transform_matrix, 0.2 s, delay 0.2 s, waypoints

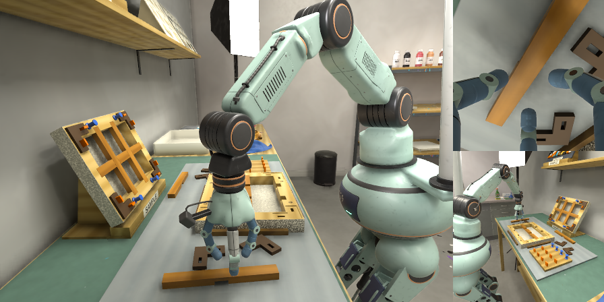R 441 385 57, 0 -1 -100, 11 -99 1, 47, tips 0 -32 147, 28 15 147, -27 16 147. Base. Camera 417 848 398, 5 -97 -26, -100 -5 -4
matrix: 0.994 0.113 -0.003 0.441 0.113 -0.994 -0.009 0.385 -0.004 0.009 -1.000 0.057; gripper: 0.047; thumb: 0.000 -0.032 0.147; index: 0.028 0.015 0.147; middle: -0.027 0.016 0.147
base: 0.000 0.000 0.000

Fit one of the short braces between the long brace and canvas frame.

matrix: 0.993 0.115 0.000 0.441 0.115 -0.993 -0.004 0.385 0.000 0.004 -1.000 0.039; gripper: 0.048; index: 0.028 0.016 0.147; middle: -0.028 0.016 0.147
